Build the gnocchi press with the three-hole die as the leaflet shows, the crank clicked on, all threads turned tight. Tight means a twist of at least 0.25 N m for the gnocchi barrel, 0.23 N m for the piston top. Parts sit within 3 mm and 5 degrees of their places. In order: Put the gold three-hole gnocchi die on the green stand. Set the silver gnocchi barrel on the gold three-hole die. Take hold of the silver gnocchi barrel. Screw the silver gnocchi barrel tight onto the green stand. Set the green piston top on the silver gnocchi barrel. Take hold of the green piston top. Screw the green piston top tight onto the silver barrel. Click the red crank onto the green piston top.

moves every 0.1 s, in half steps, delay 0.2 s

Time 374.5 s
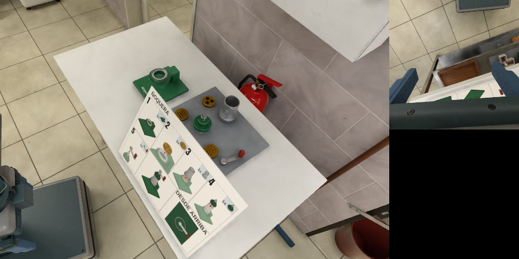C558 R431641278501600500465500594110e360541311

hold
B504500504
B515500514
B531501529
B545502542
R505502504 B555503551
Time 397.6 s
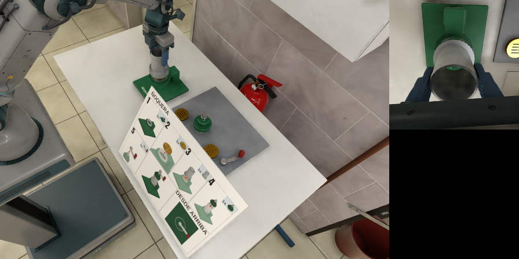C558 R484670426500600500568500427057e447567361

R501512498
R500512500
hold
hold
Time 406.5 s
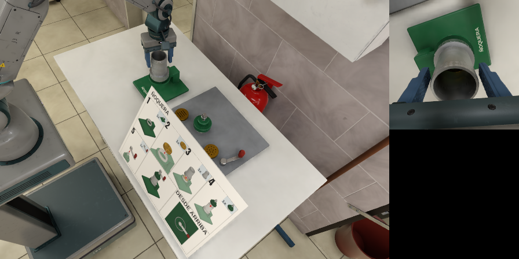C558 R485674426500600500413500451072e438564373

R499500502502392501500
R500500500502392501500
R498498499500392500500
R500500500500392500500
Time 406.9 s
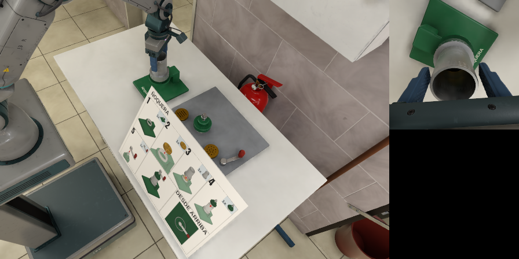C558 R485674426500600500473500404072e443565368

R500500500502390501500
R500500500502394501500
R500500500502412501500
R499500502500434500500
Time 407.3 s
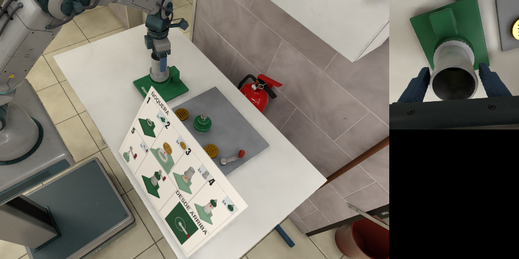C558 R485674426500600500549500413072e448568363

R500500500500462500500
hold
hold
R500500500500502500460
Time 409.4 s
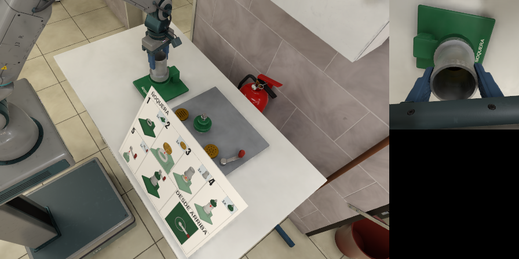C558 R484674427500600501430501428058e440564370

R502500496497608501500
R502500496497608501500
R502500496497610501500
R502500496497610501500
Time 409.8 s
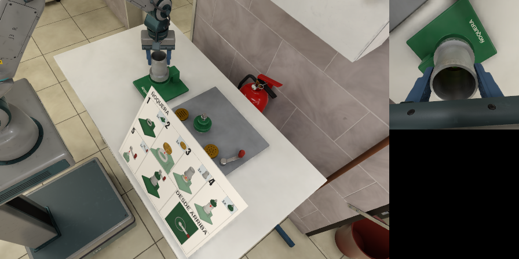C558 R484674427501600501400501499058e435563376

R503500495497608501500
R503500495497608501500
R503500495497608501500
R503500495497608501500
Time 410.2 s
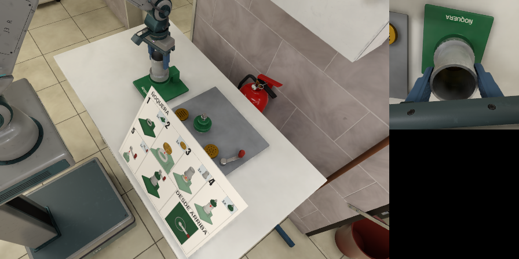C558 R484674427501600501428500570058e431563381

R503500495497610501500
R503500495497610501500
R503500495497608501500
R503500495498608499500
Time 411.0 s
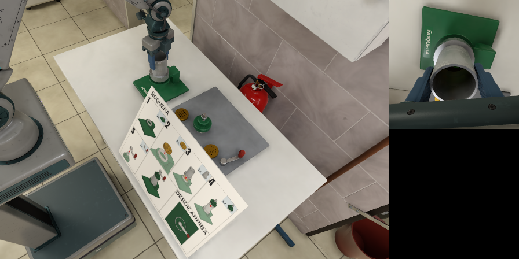C558 R484675427500600501570499572058e422565392

R504498495498608499500
R505498494498608499500
R505498494498606499500
R505498494498590499500
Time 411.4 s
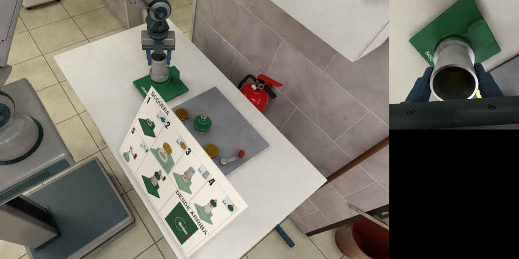C558 R484675427500600501600500501058e417567398

R505498494498568499500
R505498494498538499500
hold
hold
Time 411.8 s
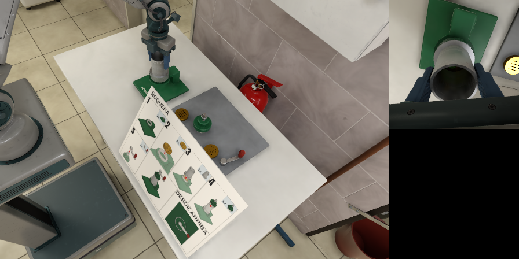C558 R484675427500600501581501441058e413570403

hold
R505498494498500499514
hold
hold
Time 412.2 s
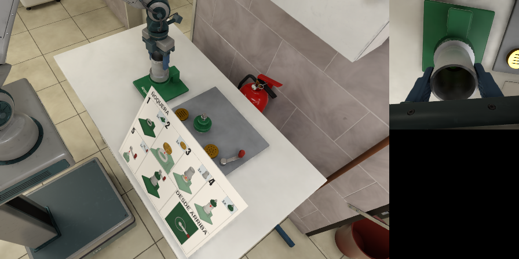C558 R484675427500600501577501436058e413570403

hold
R497500501497486501500
R497500501499462502500
R499500502500434500500
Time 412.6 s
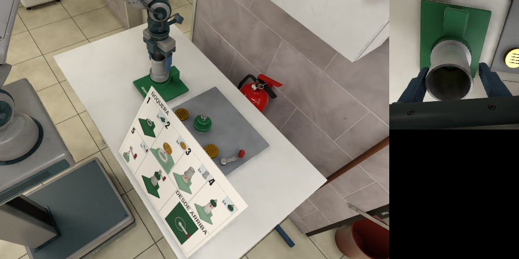C558 R485675426500600501577500436072e413570403

R499500502500410500500
R499500502499396502500
R500500500501392503500
R501502498501392503500
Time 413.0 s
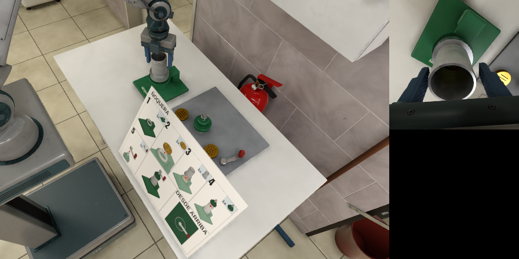C558 R484675426500600500599500483072e415569400

R501500498502392501500
R500500500500392500500
R500500500499392502500
R500500500499392502500
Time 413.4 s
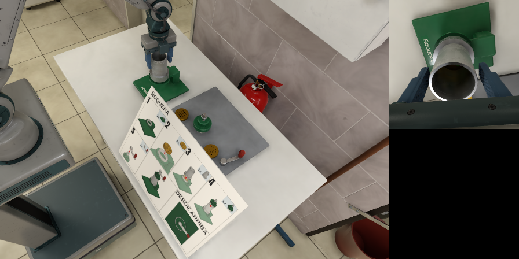C558 R485675426500600500582500558072e420566394

R501500498501392503500
R498500499502392501500e517496477
R500500500502392501500
R499500502499392502500
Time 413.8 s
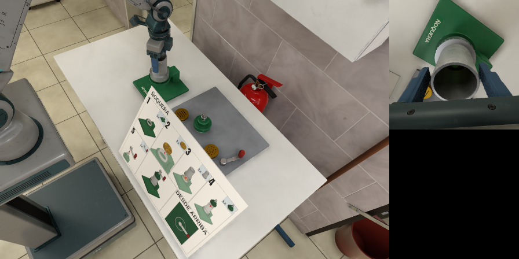C558 R485675426500600500517500598072e425564388

R500500500499392502500
R500500500502392501500
R500500500502392501500
R500500500500392500500
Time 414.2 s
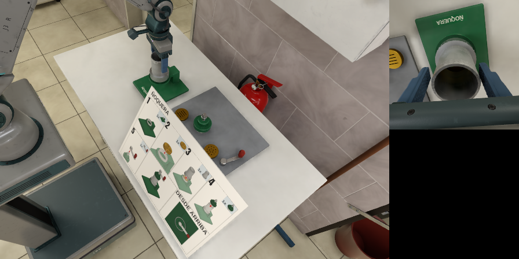C558 R485675426500600500443500582072e429564384

R499500502499392502500
R498500499501392503500
R500500500502392501500
R500500500502392501500
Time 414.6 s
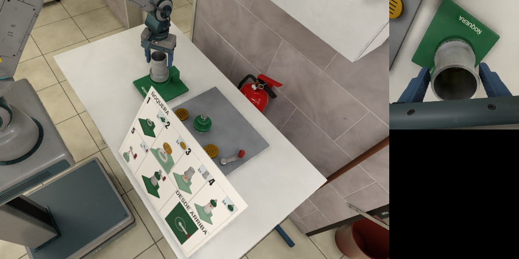C558 R485675426500600500402500518072e434564378

R499500502500390500500
R500500500502390501500
R500500500502392501500
R500500500502392501500
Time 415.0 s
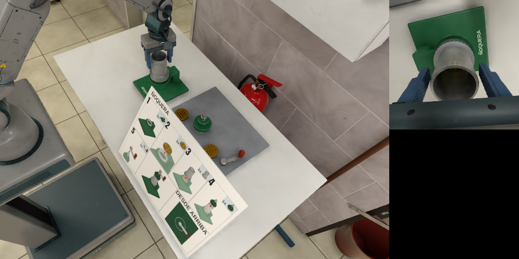C558 R485675426500600500418500442072e439565373

R500500500500392500500
R500500500500392500500
R500500500502392501500
R500500500502392501500
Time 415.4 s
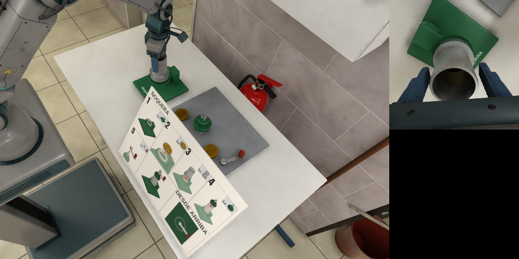C558 R485675426500600500483500401072e444566367

R500500500502392501500
R497500501502402501500
R500500500502422501500
R500500500500448500500
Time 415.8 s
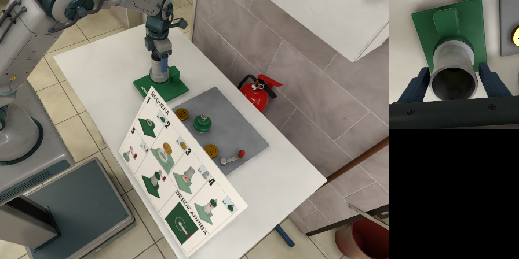C558 R485675426500600500557500418072e449569362

R500500500500476500500
hold
hold
R500500500500500500460
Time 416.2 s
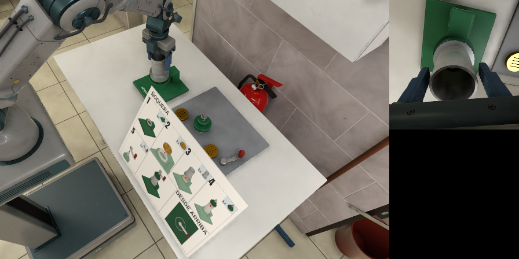C558 R485675426500600500580500440072e452571359

R499500502500500500460
R499500502500500500460
R500498500500502500490
R500500500500514500490
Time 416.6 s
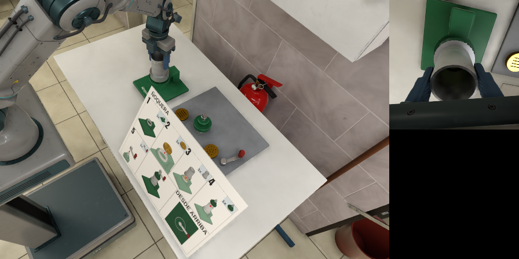C558 R484675426500600500580500440058e452571359

R500500500500536500490
R501500498500564500500
R501500498500588500500
R501500498498602499500
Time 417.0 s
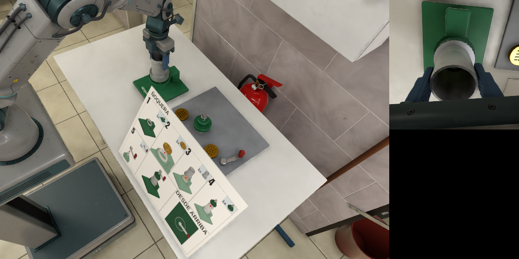C558 R484675426500600500568500427058e451571360

R501500498498608499500
R501500498498610499500
R501500498498610499500
R501500498497608501500
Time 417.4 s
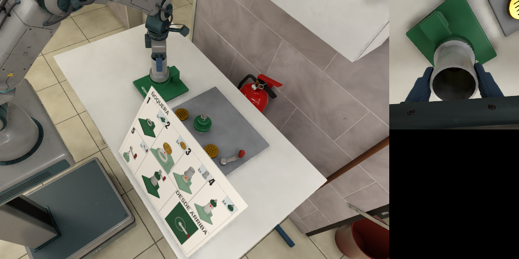C558 R484675426500600501501501400058e447568364

R501500498497608501500
R502500496497608501500
R502500496496608500500
R502500496496608500500
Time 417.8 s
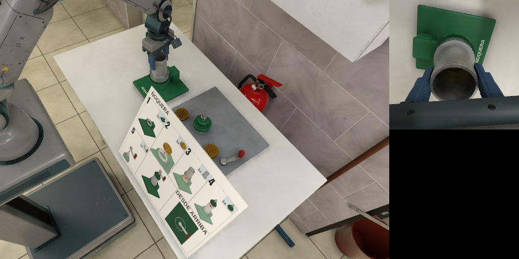C558 R484675426500600501430501428058e441565370

R502500496497608501500
R502500496497608501500
R502500496497610501500
R502500496497610501500
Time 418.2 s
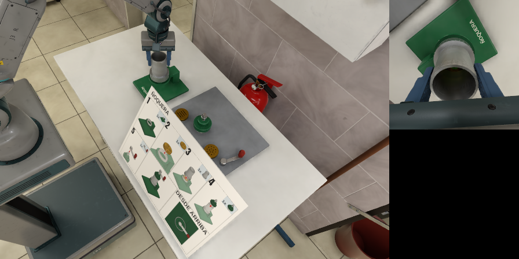C558 R484675427501600501400501498058e436564375

R502500496497608501500
R502500496497608501500
R502500496497608501500
R503500495497608501500
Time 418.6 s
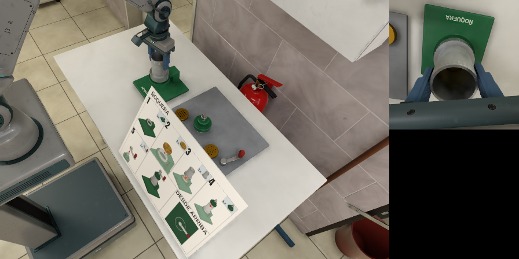C558 R484675427501600501428500570058e432564381

R503500495497608501500
R503500495497610501500
R503500495497610501500
R503500495497608501500
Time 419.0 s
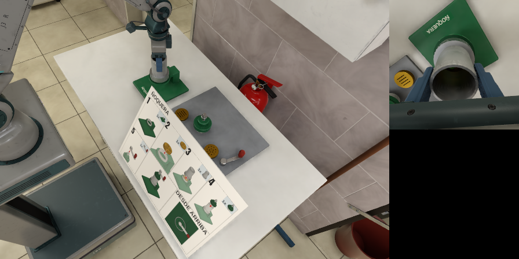C558 R484675427500600501499499600058e427564386

R503500495498608499500
R504500495498608499500
R504498495498610499500
R505498494498610499500
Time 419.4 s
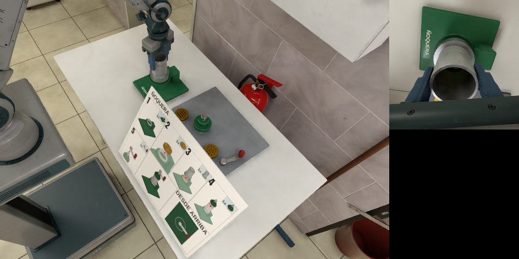C558 R484676427500600501570499572058e422565392

R505498494498608499500
R505498494498608499500
R505498494498608499500
R505498494498598499500
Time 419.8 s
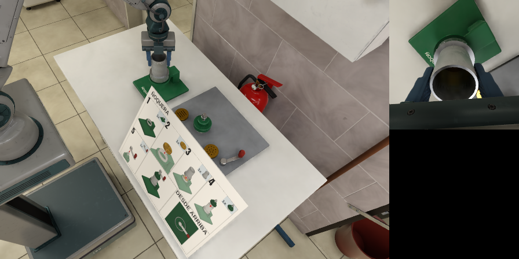C558 R484676427500600501600500501058e418567397

R505498494498582499500
R505498494498556499500
R505498494498528499500
R506498496
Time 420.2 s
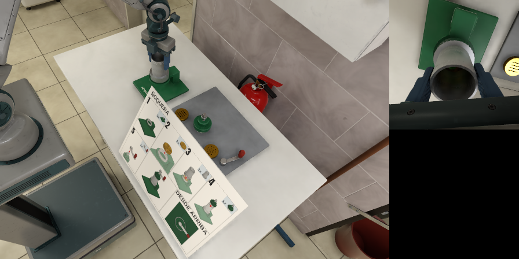C558 R484676427500600501582501442058e414570403

hold
hold
R506498496498502499517
hold
hold
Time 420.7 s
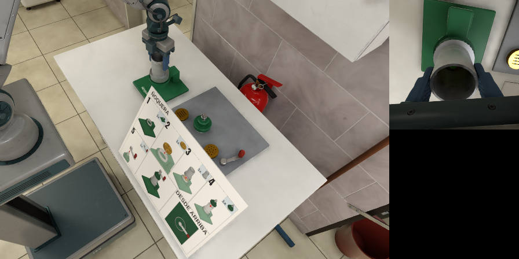C558 R484676427500600501577501437057e413571404

hold
R497494501
R499482502
R500462500500490500500
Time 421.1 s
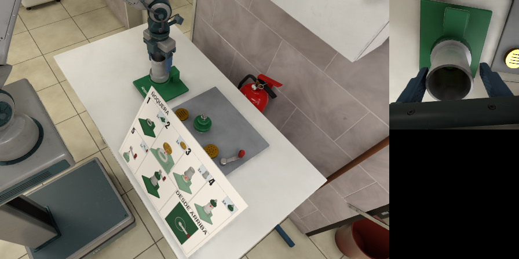C558 R485676426500600500577500436074e413571404

R500440500500476500500
R503426495500454500500
R507422486501432503500
R515430469501418503500e507464452
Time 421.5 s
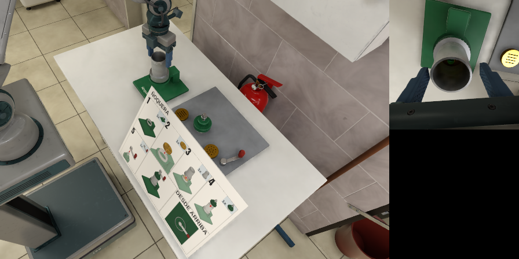C558 R485668426500600500582500442074e411568401

R526446450499412502500
R534472437500412500497
R540496430500412500500
R542516431499412502496
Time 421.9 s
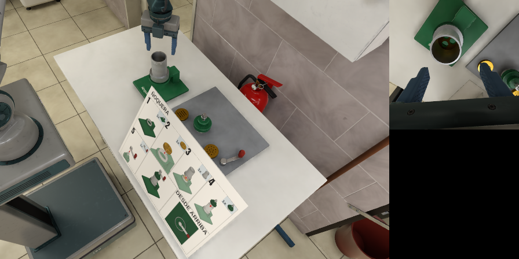C558 R487654420500600500600500494074e412560391

R542526436499412502500
R545534437501412503500
R547536438502412501500
R547538443502410501495
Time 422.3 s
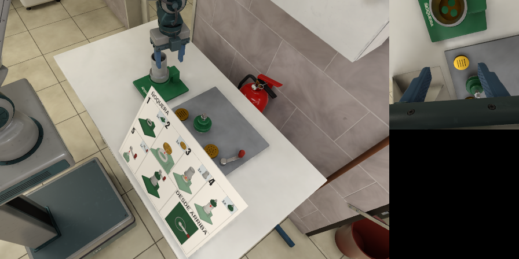C558 R496656406500600500584500554069e421558383

R548540445500410500500
R551540449500412500500
R553542450500412500500
R554542452502412501500
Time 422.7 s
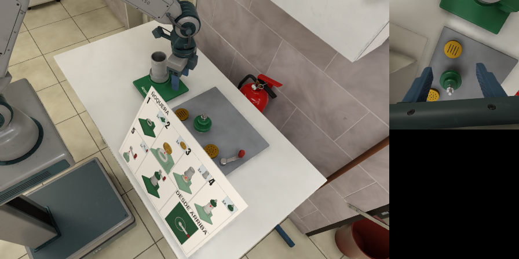C558 R506663394500600500535500594064e432561376

R557540454502412501500
R559538459500414500500
R557536467500420500500
R545530479500436500500
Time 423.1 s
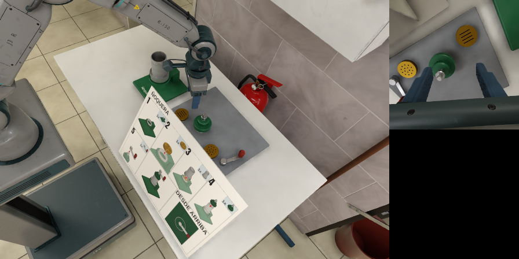C558 R517672384500600500472499596064e445567369

R530522488500458500500
R516512494501478498500
R505506498501492498500
hold
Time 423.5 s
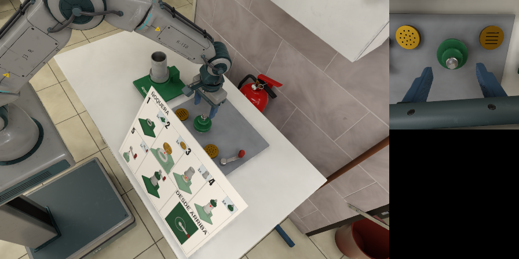C558 R527678378499600500432500573064e454575363

R499500502500500500500
R500498500
R500504500
R499516502
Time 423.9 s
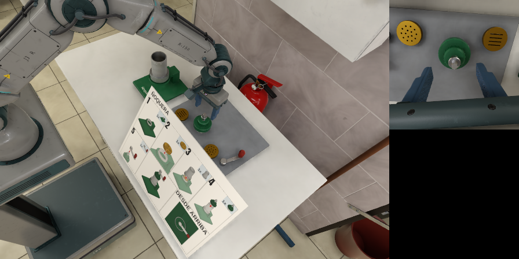C558 R528679378500600500429500571064e455575363

R498532504
R499546502
R498554499
R498554499
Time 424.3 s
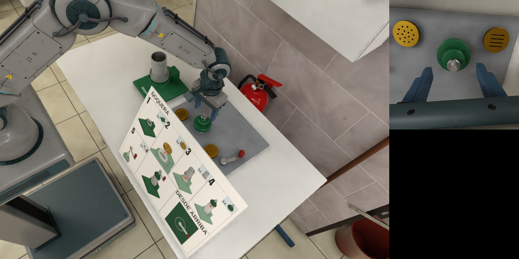C558 R528684379500600500429500571064e456577363

R500544500
R500530500
R500516500
hold
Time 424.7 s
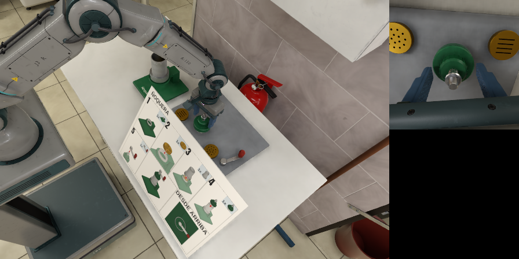C558 R528694379500600500429500571064e459582364

hold
R500500500500500500460
R500500500500500500460
R500500500500500500460
R500500500500500500460
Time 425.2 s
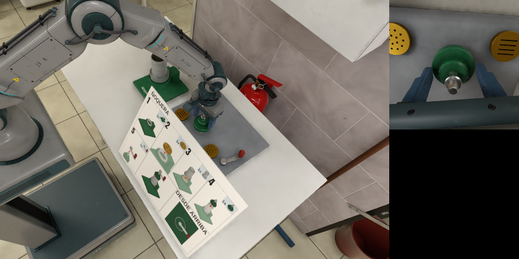C558 R528695379500600500429500571049e460583364

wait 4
R499488502500496500500
R496474503500486500500
R487456514500460500500
R477444525500434500500e473462492
